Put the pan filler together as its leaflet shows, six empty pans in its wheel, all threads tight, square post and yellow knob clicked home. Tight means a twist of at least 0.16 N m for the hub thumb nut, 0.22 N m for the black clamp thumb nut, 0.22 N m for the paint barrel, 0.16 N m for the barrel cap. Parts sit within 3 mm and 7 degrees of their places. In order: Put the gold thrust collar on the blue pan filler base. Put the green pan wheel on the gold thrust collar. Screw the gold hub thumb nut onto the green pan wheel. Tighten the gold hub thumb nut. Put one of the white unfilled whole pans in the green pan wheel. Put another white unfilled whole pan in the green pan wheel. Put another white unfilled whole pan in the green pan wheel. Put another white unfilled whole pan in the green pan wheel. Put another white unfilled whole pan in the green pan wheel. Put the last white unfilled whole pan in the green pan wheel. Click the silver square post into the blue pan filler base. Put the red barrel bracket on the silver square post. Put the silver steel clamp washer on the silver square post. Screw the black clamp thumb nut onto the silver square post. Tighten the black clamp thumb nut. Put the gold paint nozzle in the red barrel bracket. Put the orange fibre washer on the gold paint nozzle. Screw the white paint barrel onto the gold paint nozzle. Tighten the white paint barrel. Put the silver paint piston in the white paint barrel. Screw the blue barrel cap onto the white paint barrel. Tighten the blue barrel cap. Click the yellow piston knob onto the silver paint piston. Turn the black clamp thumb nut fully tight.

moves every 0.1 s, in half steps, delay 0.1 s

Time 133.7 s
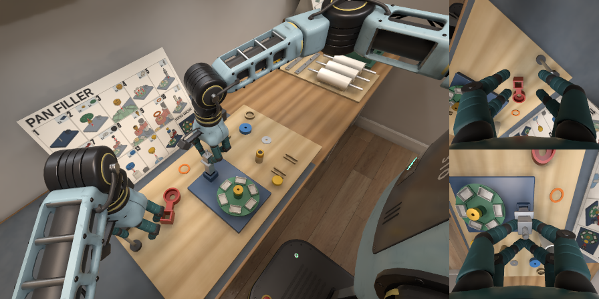C553 R488622339498600502425497566013t519486630i519515631m481505630r481495630e559553367 L451619289501600500400501506043t518530631i519471631m481471631r481529631e467572214

R504508501
R504510501
R504510501
R502508500
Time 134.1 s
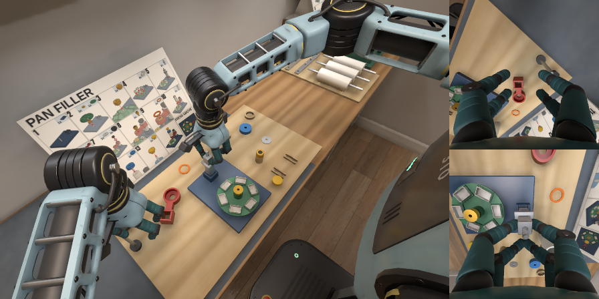C553 R489623339498600503425496566013t519486630i519515631m481505630r481495630e559553367 L451619289500600500400500506043t518530631i519471631m481471631r481529631e467572214

hold
hold
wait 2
R504508499
R504518499
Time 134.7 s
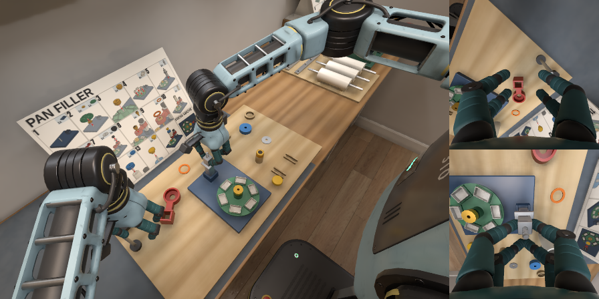C553 R488624339498600503425496566013t519486630i519515631m481505630r481495630e559554367 L451619289500600500400500506043t518530631i519471631m481471631r481529631e467572214

R504524499
R502524500
R502520500
R504514501
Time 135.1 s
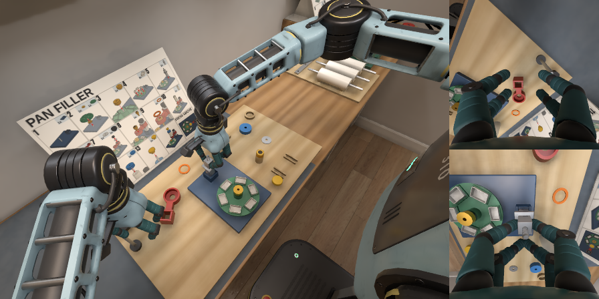C553 R488628339498600503425496566013t519486630i519515631m481505630r481495630e559556366 L451619289500600500400500506043t518530631i519471631m481471631r481529631e467572214

R504508501
hold
hold
R502500500
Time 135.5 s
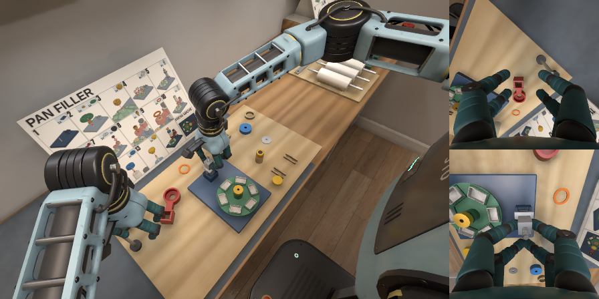C553 R488629339497600503425496566013t519486630i519515631m481505630r481495630e559556366 L451619289500600500400500506043t518530631i519471631m481471631r481529631e467572214

R502494500
R502492500t500523489i500463476
hold
hold
hold
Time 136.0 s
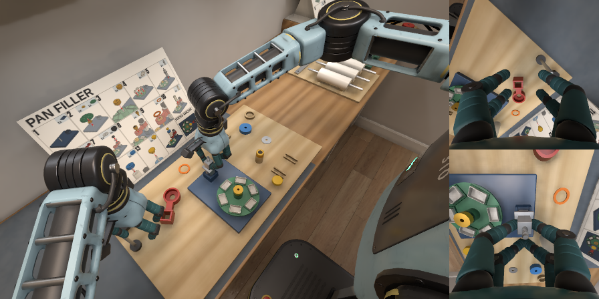C553 R488629339498600503425496566013t519486631i519515631m481505630r481495630e559556366 L451619289501600500400501506043t518530631i519471631m481471631r481529631e467572214

hold
R504498499 L510500520
R504500499t500518492i500470484m500475484r500525484 L515504544
Rt500506498i500489496m500491496r500509496 L522518572
Rt500499500i500501500m500501500r500499500 L525536585
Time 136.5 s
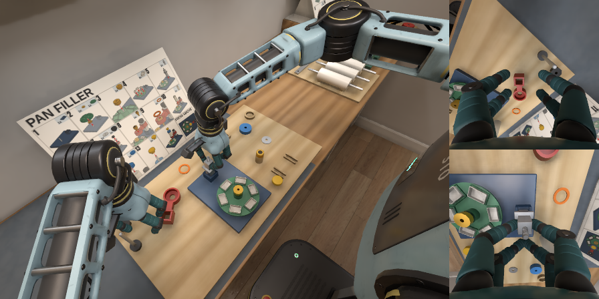C553 R488629339498600503425496566014t519486631i519516631m481505630r481495630e559556366 L452620293501600500400501506043t518530631i519471631m481471631r481529631e466573217

R502498500t500497500i500503500m500503500r500497500 L524562579
Rt500495500i500504500m500505500r500495500 L520578561502500502500
R502496500t500490500i500509499m500514500r500486500 L515580538
R502490498t500491500i500506499m500514500r500486500 L508568518
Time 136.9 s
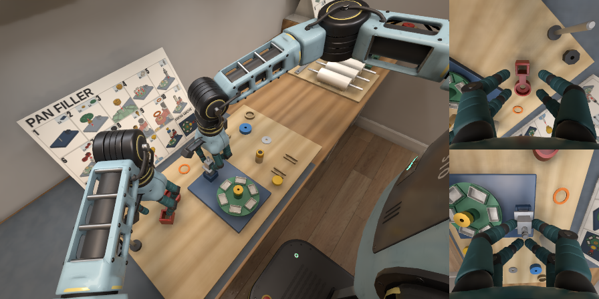C553 R488629339497600503425496566022t519481631i519520631m481509631r481491631e559556366 L456631306501600499400501506043t518530631i519470631m481471631r481529631e467578230

R504468499t500497500i500502499m500511500r500489500 L505542507
R509446504t500501500i500499500
R535440526500498500500
R567448553500496498500
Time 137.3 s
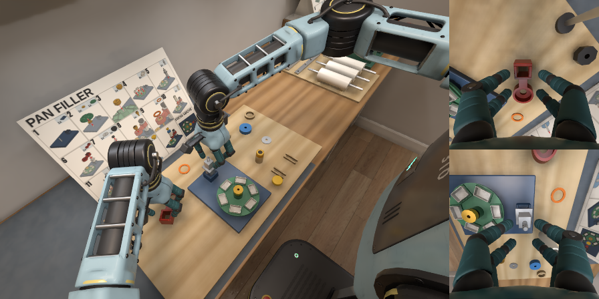C553 R489623339497600503425496566031t519476631i519523631m481522631r481478631e559554367 L456638308500600500400500506043t518530631i519470631m481471631r481529631e468582232

R595468575498494498500e586474569
R610486589498492498500e604478571 L504498501
R616502592496492497500e613488565
R618514592497494495500e619504556
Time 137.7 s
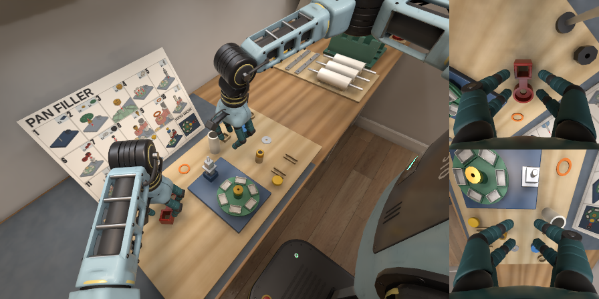C553 R505618352497600503422496563030t519477631i519523631m481523631r481477631e573549378 L456638308500600500400500506043t518530631i519470631m481471631r481529631e468582232

R614526589497494495500e616508543
R611540587499494496500
R600560578499492496500
R584576565499492496500
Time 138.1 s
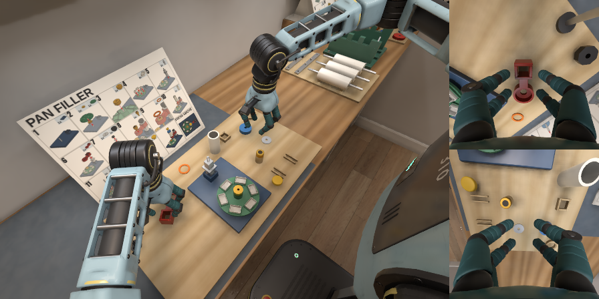C553 R524623367498600501420498560030t519477631i519523631m481523631r481477631e594549386 L456638308500600500400500506043t518530631i519470631m481471631r481529631e468582232

R560582543499492496500
R536572524498494498500
R514546509
R506522501
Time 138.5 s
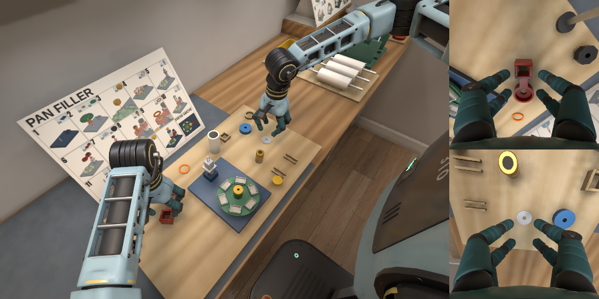C553 R534636375500600500417500556030t519477631i519523631m481523631r481477631e605554388 L456638308500600500400500506043t518530631i519470631m481471631r481529631e468582232

hold
hold
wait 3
R498498498
hold
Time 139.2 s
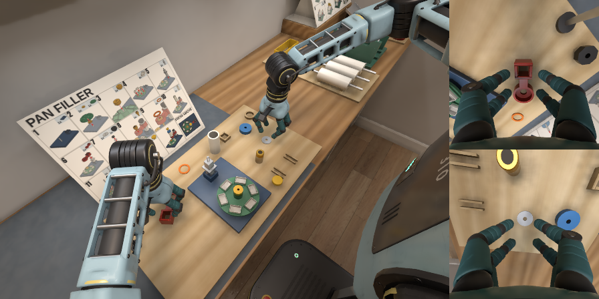C553 R534638375500600500417500556030t519477631i519523631m481523631r481477631e605556388 L456638308500600500400500506043t518530631i519470631m481471631r481529631e468582232

hold
hold
Rm500501500r500499500
Rt500494502i500506502m500507502r500493502
Rt500480504i500520504m500520504r500480504
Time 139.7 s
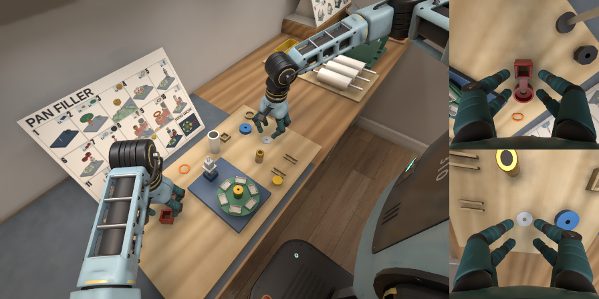C553 R534638375500600500417500556031t519476631i519523631m481523631r481477631e604556388 L456638308500600500400500506043t518530631i519470631m481471631r481529631e468582232

Rt500467502i500534502m500532502r500468502
Rt500467498i500536498m500534499r500466499
Rt500477496i500526496m500526496r500474496
Rm500515497r500485497
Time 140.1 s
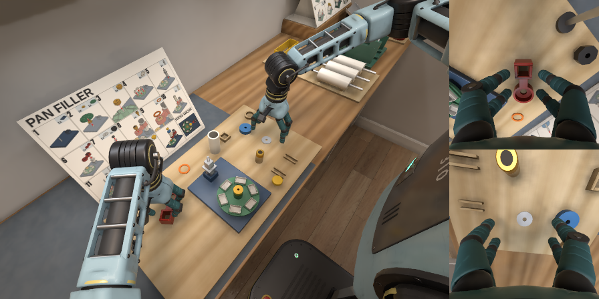C553 R534638375500600500417500556100t519441633i519557633m481556634r481444634e604556388 L456638308500600500400500506043t518530631i519470631m481471631r481529631e468582232

hold
hold
Rt500506500i500494500m500494500r500506500 L503508496
R502496498t500512500i500488500m500488500r500512500 L505520497500498500500
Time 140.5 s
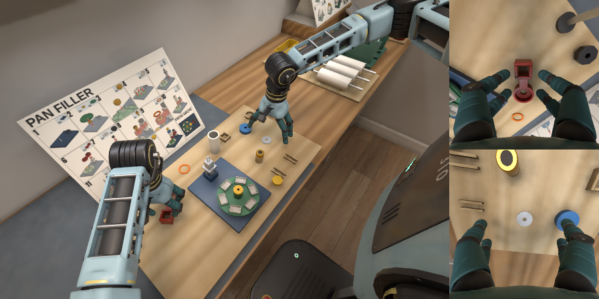C553 R534638375500600500417500556112t519434631i519565631m481566631r481434631e604556388 L456638308500600500400500506043t518530631i519470631m481471631r481529631e468582232

Rt500512500i500488500m500489500r500511500 L505536497
Rt500511500i500489500m500489500r500511500 L502544498
Rt500511499i500489500m500489500r500511500 L502538498
Rt500511493i500489495m500489497r500511497 L500526498t500495500i500505500m500505500r500495500
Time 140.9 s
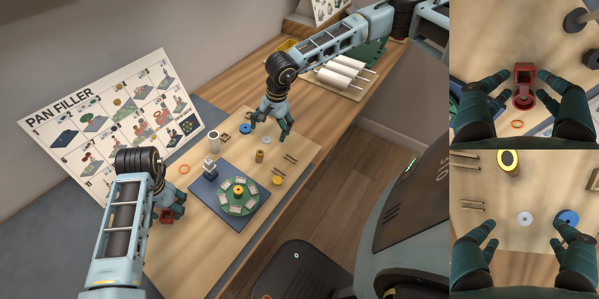C553 R534637375500600500417500556086t519450631i519551631m481552632r481448632e605556388 L457644308500600500400500505043t518530631i519470631m481471631r481529631e469584232

Rt500513487i500489490m500490492r500510492 L500512498
Rt500516483i500483483m500486485r500514485 Lt500495500m500505500
Rt500513486i500485484m500485483r500515483 L502500498t500495500i500505500m500505500r500495500
Rt500510490i500489487m500487486r500512486 Lt500495500m500505500
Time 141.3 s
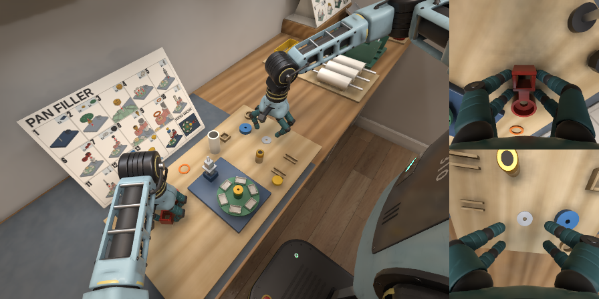C553 R534637375500600500417500556049t519469616i519534620m481536622r481464622e605555388 L457647308500600500400500505033t518524631i519475631m481475631r481525631e470585232

Rt500503496i500492492m500491490r500509490 Lt500495500i500504500m500505500r500496500
Rt500503498i500498497m500497496r500503496 Lt500501500i500499500m500505500r500496500
Ri500497498m500498497r500503497 Lm500505500r500496500
Rm500499499r500502499 Lm500505500r500496500
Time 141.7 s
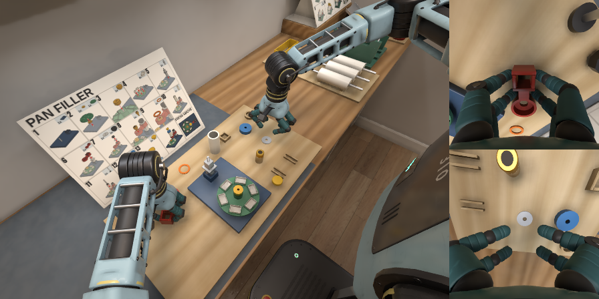C553 R534637375500600500417500556034t519475609i519525610m481526610r481474610e605556388 L457647308500600500400500505031t518523631i519476631m481481631r481520631e470585232

Rt500504498i500494497m500494497r500506497 Lm500505500r500496500
Rt500502499i500498499m500497499r500502499 Lm500505500r500496500
Rt500499500i500501500m500499500 Lm500501500r500496500
Rt500498501i500502501r500499501 Lt500496499i500505499m500506498r500495499
Rm500501501r500499501 Lt500489497i500515496m500515494r500487495
Lt500484494i500523491m500524488r500478489
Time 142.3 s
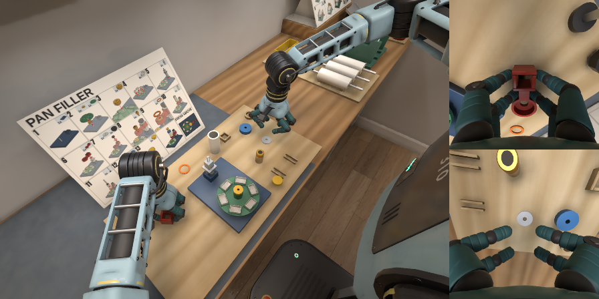C553 R534637375500600500417500556031t519476609i519523609m481523609r481477609e605556388 L457647308500600500400500505029t518522631i519477631m481485632r481516631e470585232

Lt500484494i500523491m500525487r500477488
hold
Lt500486495r500478489
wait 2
L500492498
L500482498500504500500
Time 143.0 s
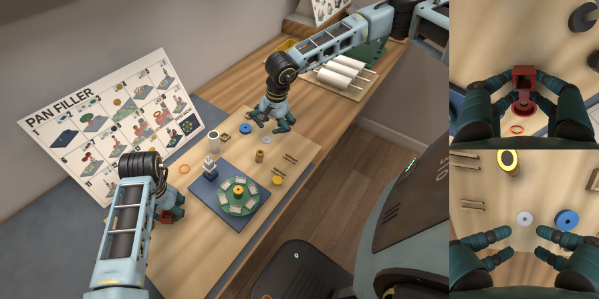C553 R534637375500600500417500556031t519476609i519523609m481523609r481477609e605556388 L457647308500600500400500505026t518521630i519479630m481486631r481514630e470585232

L502464500500520500500
L504446501500540500500
L505432503500558500500
L509426506500570500500
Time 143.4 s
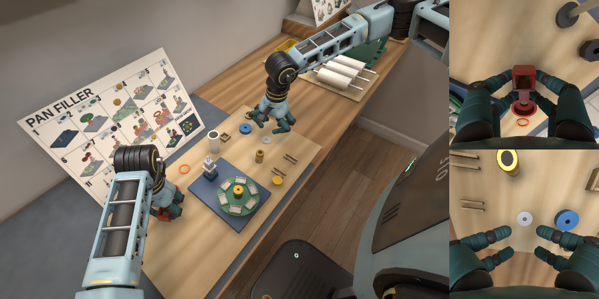C553 R534637375500600500417500556031t519476609i519523609m481523609r481477609e605556388 L457640308500600500402500519026t518521630i519479630m481486631r481514630e469583232

L514424509500578500500
L519424514500580500500
L526428520500580500500
L533434525500578500500
